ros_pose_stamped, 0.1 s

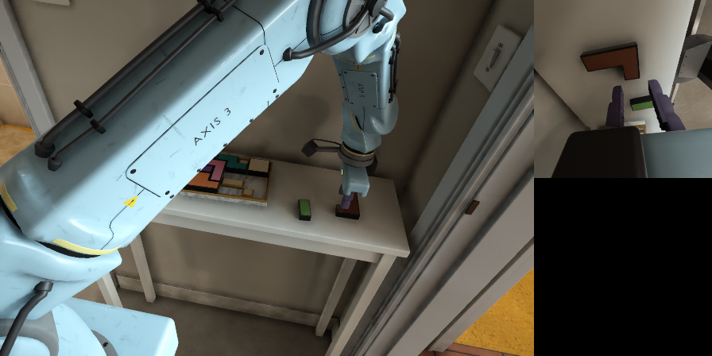R 520 -353 905, 0 0 -100, -100 -7 0, 32. Camera -17 -231 1351, 77 7 -64, 16 -98 9
pose: {position: {x: 0.5197, y: -0.3532, z: 0.9052}, orientation: {x: 0.730, y: -0.684, z: 0.002, w: 0.001}}
gripper: {position: 0.0323}

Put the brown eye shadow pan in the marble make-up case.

pose: {position: {x: 0.5176, y: -0.3586, z: 0.8992}, orientation: {x: 0.719, y: -0.695, z: 0.003, w: 0.001}}
